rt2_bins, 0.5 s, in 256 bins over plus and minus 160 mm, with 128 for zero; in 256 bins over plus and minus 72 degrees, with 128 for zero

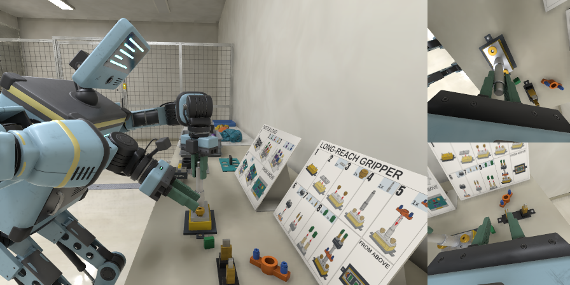R 544 -257 160, 82 7 -57, 8 -100 -1, 36. L 533 -78 165, 0 0 -100, 84 -54 0, 21. Base. Camera 632 -780 407, -8 98 -20, 100 8 1

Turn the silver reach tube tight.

0 128 128 128 128 128 128 171 128 127 128 129 128 28 255 128 128 128
